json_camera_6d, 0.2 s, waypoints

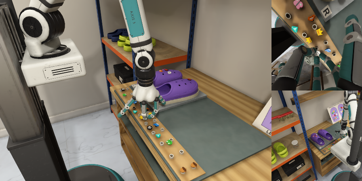R 45 102 784, 5 87 49, 40 44 -81, 15, tips 0 -15 146, 105 -34 135, 9 13 147, -9 13 146, -107 -35 135. Base. Camera 541, -5 -87 -49
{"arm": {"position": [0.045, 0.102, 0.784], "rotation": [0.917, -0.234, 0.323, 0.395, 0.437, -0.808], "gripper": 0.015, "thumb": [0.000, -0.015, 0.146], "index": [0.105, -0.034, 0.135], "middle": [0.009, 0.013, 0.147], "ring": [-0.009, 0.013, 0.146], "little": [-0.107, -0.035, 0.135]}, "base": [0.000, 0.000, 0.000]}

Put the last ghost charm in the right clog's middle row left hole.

{"arm": {"position": [0.061, 0.052, 0.788], "rotation": [0.918, -0.232, 0.323, 0.395, 0.437, -0.808], "gripper": 0.000, "thumb": [0.000, -0.011, 0.144], "index": [0.101, -0.033, 0.139], "middle": [0.006, 0.010, 0.145], "ring": [-0.007, 0.010, 0.144], "little": [-0.106, -0.034, 0.136]}, "base": [0.000, 0.000, 0.000]}
